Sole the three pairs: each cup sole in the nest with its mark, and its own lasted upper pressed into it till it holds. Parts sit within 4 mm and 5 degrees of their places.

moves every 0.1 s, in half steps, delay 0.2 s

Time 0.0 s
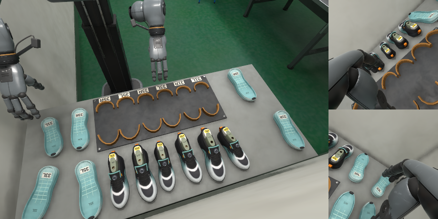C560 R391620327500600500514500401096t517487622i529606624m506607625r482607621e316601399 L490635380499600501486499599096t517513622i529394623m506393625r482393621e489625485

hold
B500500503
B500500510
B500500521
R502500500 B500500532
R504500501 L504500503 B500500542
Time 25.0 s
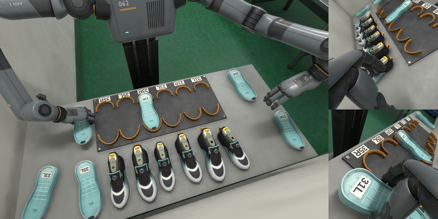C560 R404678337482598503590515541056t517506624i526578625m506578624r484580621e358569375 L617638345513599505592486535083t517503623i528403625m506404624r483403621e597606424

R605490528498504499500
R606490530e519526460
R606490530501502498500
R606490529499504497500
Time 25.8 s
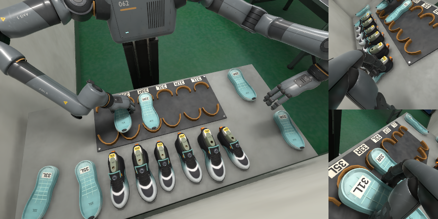C560 R454673351483598502592515537056t517506624i526578625m506578624r484580621e369583356 L617638345513599505592486535083t517503623i528403625m506404624r483403621e597606424

R606490529498504499500
R605490528e582530443
R604492530501504498500e591526448
R606496530499504497500
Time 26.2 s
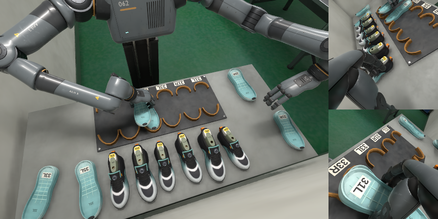C560 R478671357483599502593515534056t517506624i526578625m506578624r484580621e386591343 L617638345513599505592486535083t517503623i528403625m506404624r483403621e597606424

R606500529
R606504529499502497500
R604506530499504497500t504542492
R604508530
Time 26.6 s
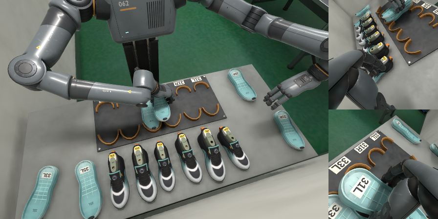C560 R502671364483599502593515532056t517506624i526578625m506578624r484580621e408598334 L617638345513599505592486535083t517503623i528403625m506404624r483403621e597606424

R605510528498504499500
R605512528
R606512529499502497500e594540527
R605512528497504497500e591544538
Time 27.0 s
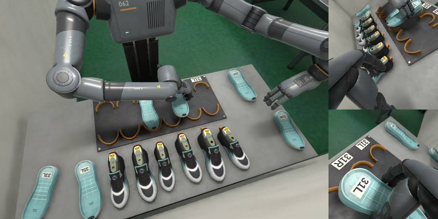C560 R522673369483599501594516530056t517505624i526578625m506577624r484580621e426603334 L617638345513599505592486535083t517503623i528403625m506404624r483403621e597606424

R605512528
R601512527499504497500
R589518523
R572520519499502497500
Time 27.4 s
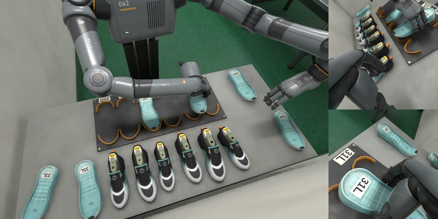C560 R548676377484599500595516528056t517505624i526578625m506577624r484579621e454611344 L617638345513599505592486535083t517503623i528403625m506404624r483403621e597606424

R539512509
R510504501
hold
hold
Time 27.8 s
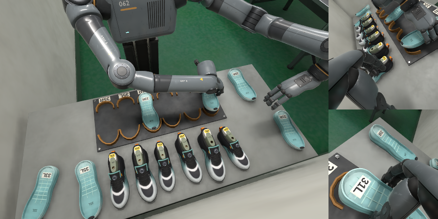C560 R561680381484599500595516526056t517505624i526578625m506577624r484579621e463612350 L618638345513599505592486535083t517503623i528403625m506404624r483403621e597606424

R499500497
hold
R501500498
hold
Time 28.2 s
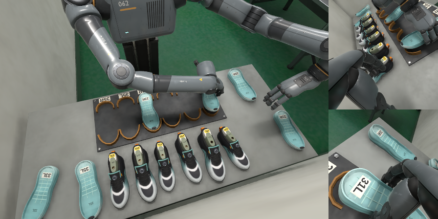C560 R561680380485599500595515526056t517505624i526578625m506577624r484579621e462612350 L617638345513599505592486535083t517503623i528403625m506404624r483403621e597606424

hold
hold
R500500500
hold
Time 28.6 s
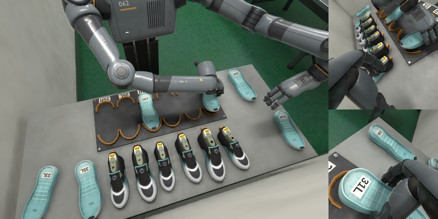C560 R561680380485599500595515526056t517505624i526578625m506577624r485579621e462612350 L617638345513599505592486535083t517503623i528403625m506404624r483403621e597606424

R501508498501498498500
R503520499501494496500
R501528503501494496500e505502504
R499528510499496497500e508494501
R497522516500498500500
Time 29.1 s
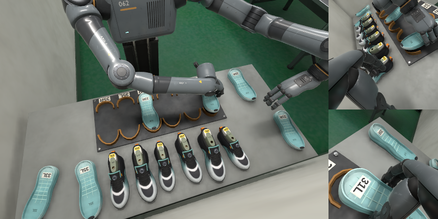C560 R561682380486599500595513528056t517505624i526578625m506577624r485579621e462613351 L618638345513599505592486535083t517503623i528403625m506404624r483403621e597606424

R496512520504500501500
R496510513510500503500
R497512501514500502500e499512508
R499512497514500502500e502508507
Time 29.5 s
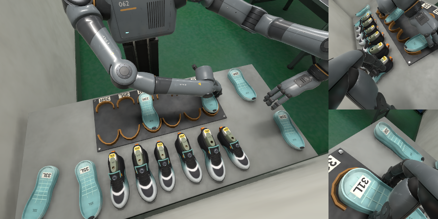C560 R561687383486599502594513530056t517505624i526578625m506577624r485579621e463614352 L618638345513599505592486535083t517503623i528403625m506404624r483403621e597606424

Re503506505
hold
hold
Rt502522499i499486498m500494499r500497500
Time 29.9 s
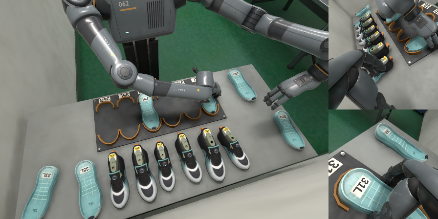C560 R561689383485598509594512531056t517505624i526578625m506577624r485579621e463616353 L617638345513599505592486535083t517503623i528403625m506404624r483403621e597606424

R500498500t501500500i500499500m500499500r500499500
Rt500499500i500501500m500501500r500501500
R500496500t500499500i500502500m500502500r500502500
Rt500499500i500502500m500503500r500503500
Rt500499500i500503500m500503500r500503500
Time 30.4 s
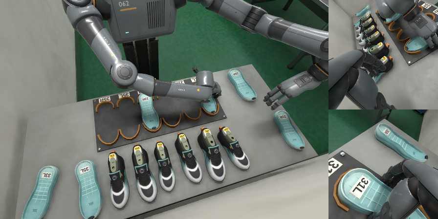C560 R561689383485598509594512531061t517502624i527580625m506579625r484580621e463615353 L618638345513599505592486535083t517503623i528403625m506404624r483403621e597606424

Rt500495500i501510500m500511500r499510500
Rt499496500
Rt499499500
Rt500503500m500503500
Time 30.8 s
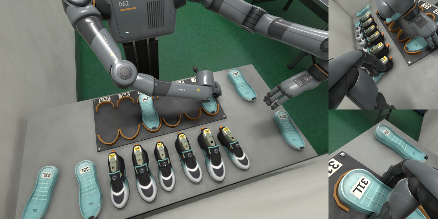C560 R561688383485598509594512531071t517499624i527587625m506586625r484587621e463615353 L617638345513599505592486535083t517503623i528403625m506404624r483403621e597606424

Rt500505500
R497498501
hold
R499500502
hold
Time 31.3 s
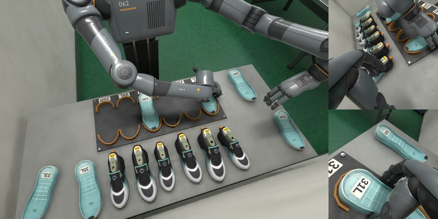C560 R560688383485598509594512531072t517502624i528590625m506591625r483591621e463615353 L617638345513599505592486535083t517503623i528403625m506404624r483403621e597606424

hold
R500466500
R496432499e497458470
R483416486
R467418472t500499500i500501500m500501500r500501500
R443442454497498501500
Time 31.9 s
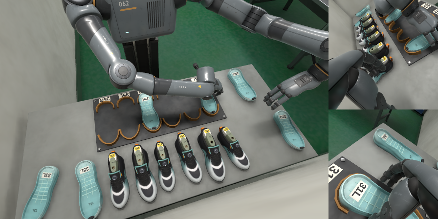C560 R560681383485598509594512531072t517502624i528590625m506591625r483591621e462611350 L618638345513599505592486535083t517503623i528403625m506404624r483403621e597606424

R423466439i500502500m500502500r500502500
R416480430498498499500t500499500i500501500m500501500r500501500
R417486431t500499500i500501500m500501500r500501500
R416486430497498501500t500499500i500501500m500501500r500501500
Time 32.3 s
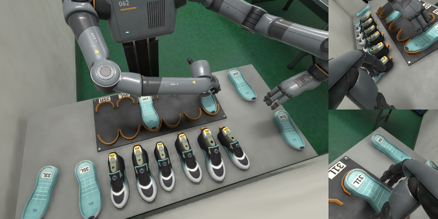C560 R547667372485599507594512532074t517502624i528592625m506592625r483592621e445603337 L618638345513599505592486535083t517503623i528403625m506404624r483403621e597606424

R415486432t500498500
R415486430497498501500i500501500m500501500r500501500
R417486433i500502500m500502500r500502500
R413488432499498502500
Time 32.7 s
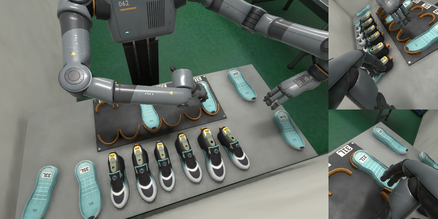C560 R531664359485599505594512532076t517500624i528593625m506593625r483593621e430601333 L618638345513599505593486535083t517503623i528403625m506404624r483403621e597606424

R416486430497498501500t500499500
R417486431497498501500
R417486433497498501500t500499500i500501500m500501500r500501500
R417486433
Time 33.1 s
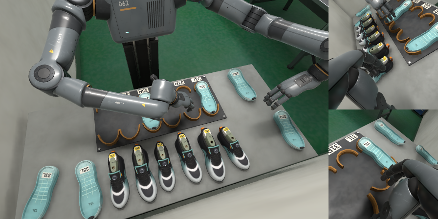C560 R510660342486599503593512533079t516499624i528594625m506595625r483595621e407597334 L617638345513599505592486535083t517503623i528403625m506404624r483403621e597606424

R419486433497498501500t500499500i500502500m500502500r500502500
R417486433i500501500
R417486431t501498500i500501500
R419486431498498499500m500501500r500501500
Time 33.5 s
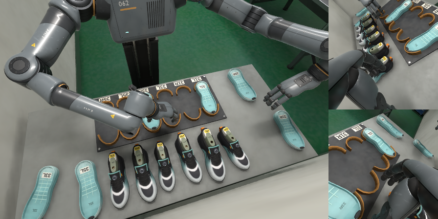C560 R492657327486599501593513534082t516498624i528596625m506596625r483596621e393593339 L617638345513599505592486535083t517503623i528403625m506404624r483403621e597606424

R417486433i500501500m500501500r500501500
R417486433497498501500
R417490433t500499500i500501500m500501500r500501500
R417492431497500501500
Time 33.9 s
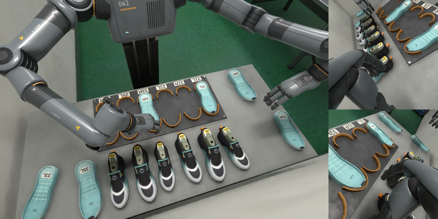C560 R474654312487599500593513535085t517496624i528597625m506597625r483597621e384590343 L617638345513599505592486535083t517503623i528403625m506404624r483403621e597606424

R417496431497498501500i500501500m500501500r500501500
R417500433497498501500
R417502433
R417506431496498499500
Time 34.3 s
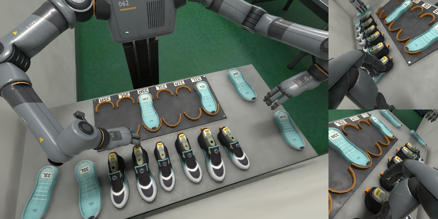C560 R455652297486599499592513536087t517495623i528598625m506598625r483598621e380588346 L617638345513599505592486535083t517503623i528403625m506404624r483403621e597606424

R421512434
R421522434
R424534437497500501500
R431554442
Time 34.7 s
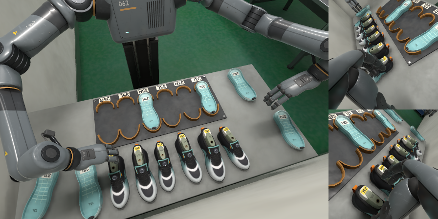C560 R437654282488599497592513537087t517495623i528599625m506598625r483598621e382590345 L617638345513599505592486535083t517503623i528403625m506404624r483403621e597606424

R442572452497498501500
R464576469
R480570483
R494542494
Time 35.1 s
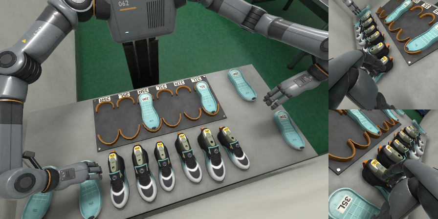C560 R422667270488599496592513538087t517495623i528598625m506598625r483598621e392598341 L617638345513599505592486535083t517503623i528403625m506404624r483403621e597606424

R500514500497500501500
hold
hold
R500520500
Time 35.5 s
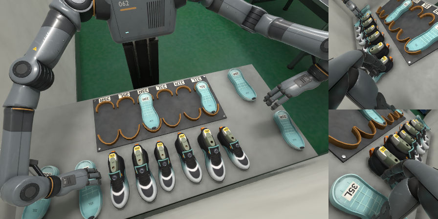C560 R421674269487599495592514538087t517495623i528598625m506598625r483598621e395600340 L618638345513599505592486535083t517503623i528403625m506404624r483403621e597606424

R498542499
R499554502500502500500
R499554502t500503500i500497500m500497500r500497500
R499552502t500504501i500498500m500499500
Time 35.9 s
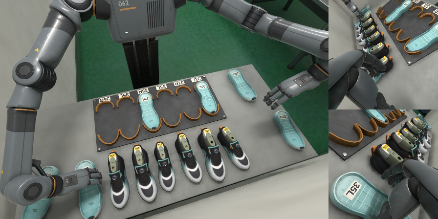C560 R421680269487599495592514538087t517495623i528598625m506598625r483598621e399604340 L617638345513599505592486535083t517503623i528403625m506404624r483403621e597606424

R500544500t500514502i500493501m500496500r501494500
R500526500t500504500i500496500m500496500r500496500
Rt500504500i499492500m500491500r501492500
Rt500493498i499491499m500488500r501488500
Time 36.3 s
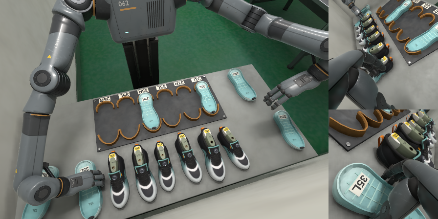C560 R420689269487599495592514537079t517500624i528595625m506596625r483595621e407609339 L617638345513599505592486535083t517503623i528403625m506404624r483403621e597606424

Rt500493499i499490499m500488500r501489500
Rt500507500i500498500m500500501r500499500
Rt501528500i499491501m500499500r500501500
Rt502544495i499484499m500496499
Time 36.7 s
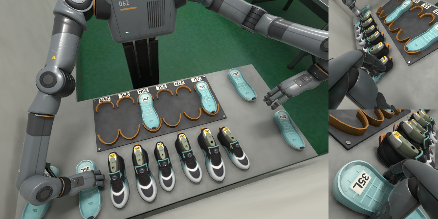C560 R421690269488599495592513537070t517497623i527584624m506583624r484583621e409609339 L618638345513599505592486535083t517503623i528403625m506404624r483403621e597606424

R500502500499500502500t502541494i498479498m500491498r501492499
Rt503542492i498474496m500487497
R502504501
R502498501i498474496m500487498
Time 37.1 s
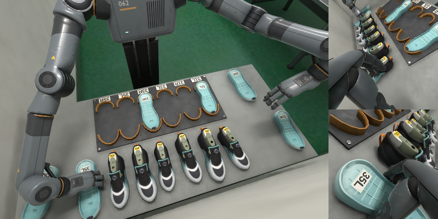C560 R420690269487599495592514537064t516506624i527587625m506585624r484587621e408609339 L617638345513599505592486535083t517503623i528403625m506404624r483403621e597606424

R502470501t504542492r501491500
R501436504
R505416518498502499500
R513410536498502499500
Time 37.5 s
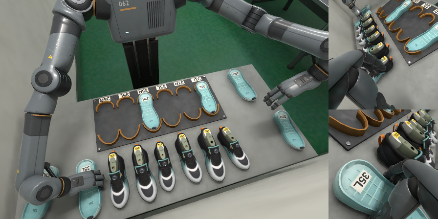C560 R421686269487599495592514537063t516505624i527586625m506585624r484586621e399605340 L618638345513599505592486535083t517503623i528403625m506404624r483403621e597606424

R521408551498502499500
R526412563
R532426576499502497500
R537444588499504497500
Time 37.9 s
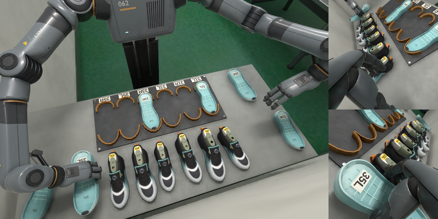C560 R423670276486599493592515536063t516505624i527586625m506584624r484586621e383596346 L617637345513599505592486535083t517503623i528403625m506404624r483403621e597606424

R540472597
R542498602499504497500
R544512605499504497500
R542510602499504497500
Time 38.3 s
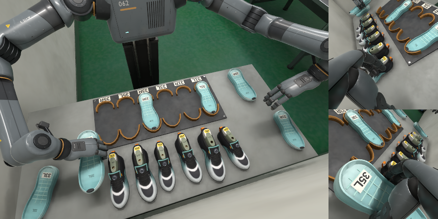C560 R432658297487599492593515533063t516505624i527586625m506584624r484586621e367584358 L617638345513599505592486535083t517503623i528403625m506404624r483403621e597606424

R544510605499504497500
R542512602499504497500
R541520600499502497500
R541528600499502497500
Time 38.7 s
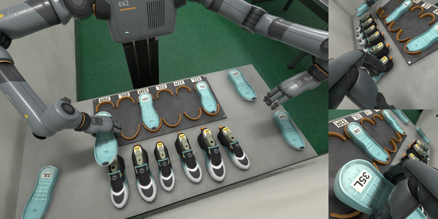C560 R441661317488599490594515530063t516505624i527586625m506584624r484586621e363580364 L617638345513599505592486535083t517503623i528403625m506404624r483403621e597606424

R538542595498504499500
R536556583498504499500e505522491
R531562571499502497500t505542492
R524558556
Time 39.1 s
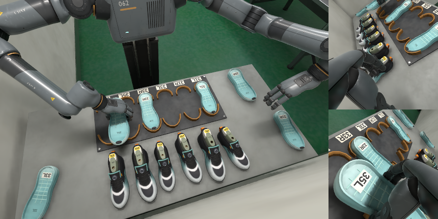C560 R450668338488599488595515527063t516505624i527586625m506584624r484586621e361580367 L617638345513599505592486535083t517503623i528403625m506404624r483403621e597606424

R514540534
hold
R499500502500502500500
hold
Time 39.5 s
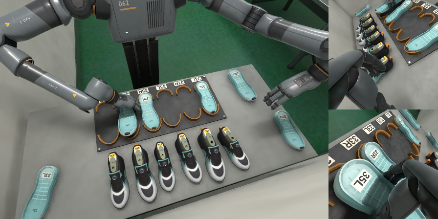C560 R455680350489599488595514526063t518505624i527586625m506584624r484585621e363588364 L617638345513599505592486535083t517503623i528403625m506404624r483403621e597606424

R500500500
hold
R499506497501494496500
R498514493502488494500
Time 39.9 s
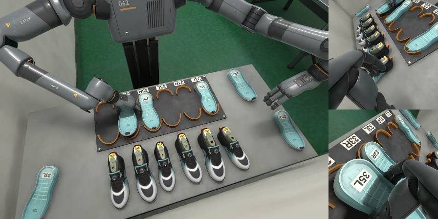C560 R455680351488599488596514525063t518505624i527586625m506584624r484585621e363588364 L617638345513599505592486535083t517503623i528403625m506404624r483403621e597606424

R497524497500488494500
R496530507
R495524515500498500500t502542492
R493514521504500501500
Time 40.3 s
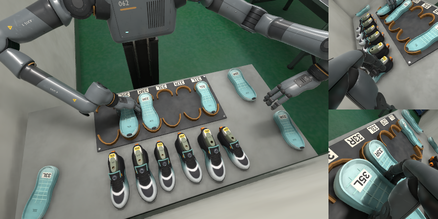C560 R454685351493599488594511532063t518505624i527586625m506584624r484585621e363591365 L617638345513599505592486535083t517503623i528403625m506404624r483403621e597606424

R495510515510500503500
R499514502515500505500
R501512496511500504500
hold
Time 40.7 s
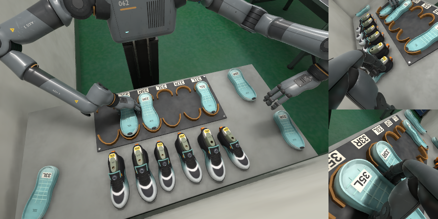C560 R454688353491599492594511533063t518505624i527586625m506584624r484585621e363592365 L617638345513599505592486535083t517503623i528403625m506404624r483403621e597606424

hold
R500498500500500500500
hold
R500500500t502538494i498477497m500490499
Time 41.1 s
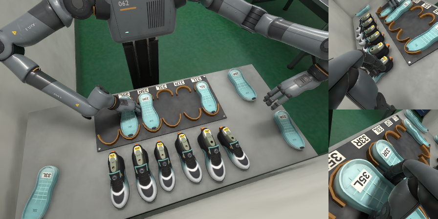C560 R454689353490599496594510533063t518505624i527586625m506584624r484585621e365594364 L617638345513599505592486535083t517503623i528403625m506404624r483403621e597606424

Rt500518499i499489499m500495499r500497500
Rt500499500i500501500m500501500r500501500
R500496500t500499500
R500494500t500499500i500502500m500502500r500502500
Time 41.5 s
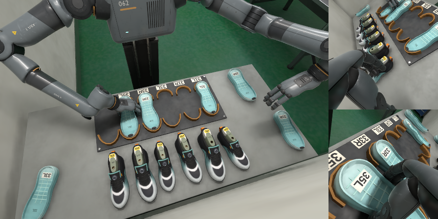C560 R454689353490599496594510533066t517503624i527586625m506585624r484586621e365594364 L617638345513599505592486535083t517503623i528403625m506404624r483403621e597606424

Rt500499500i500502500m500502500r500502500
Rt500498500i500504500m500504500r500504500
Rt500495500i501506500m500508500r499507500
Rt500497500
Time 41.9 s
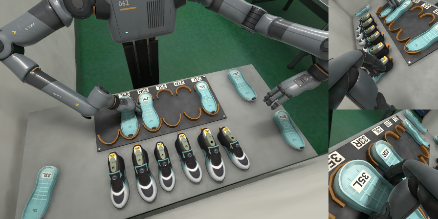C560 R454688353490599496594510533071t517501623i527589625m506588624r484588621e365594364 L617638345513599505592486535083t517503623i528403625m506404624r483403621e597606424

Rt500499500
R500478500
R498448499
R483440482500502500500
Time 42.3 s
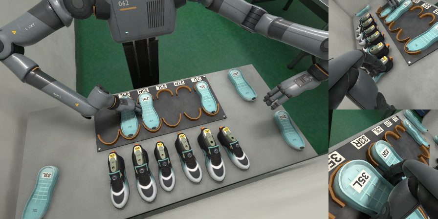C560 R454686353490599496594510533080t517498623i528594625m506594624r483594621e364593364 L617638345513599505592486535083t517503623i528403625m506404624r483403621e597606424

R463450458498506499500i500501500m500501500r500501500
R447468438494508498500
R436486426494508498500
R431496423494508500500
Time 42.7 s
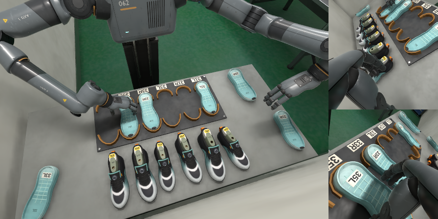C560 R448676347491599495595510530080t517498623i528595625m506595624r483595621e361585367 L618638345513599505592486535083t517503623i528403625m506404624r483403621e597606424

R431496421492510499500
R433496423492510499500
R433496423494510500500
R433496423494510500500
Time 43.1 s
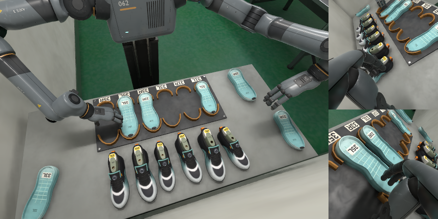C560 R433674330491599491597511523080t517498623i528595625m506595624r483595621e359578372 L617638345513599505592486535083t517503623i528403625m506404624r483403621e597606424

R433498423492510499500m500501500r500501500
R433496421491510501500t500499500i500501500
R434496424493508502500
R433496421493508502500
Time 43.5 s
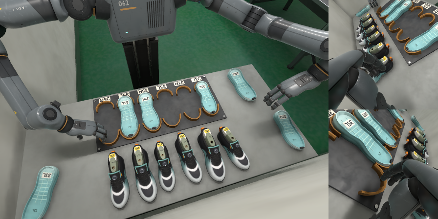C560 R418673312491599486598511515081t517498623i528595625m506595624r483596621e358577373 L617638345513599505592486535083t517503623i528403625m506404624r483403621e597606424

R433496421491510501500
R434496424492510499500
R433496423492510499500m500501500r500501500
R433496423493510502500
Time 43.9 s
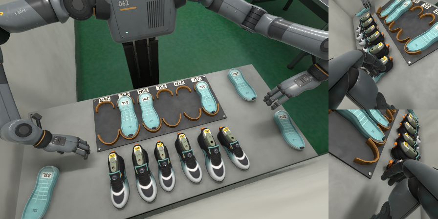C560 R402672293490598481599512507082t517497623i528596625m506596624r483596621e359582370 L617638345513599505592486535083t517503623i528403625m506404624r483403621e597606424

R433496421492510504500
R433498421491510503500
R433498423491510501500i500501500
R440506432493508502500t500499500
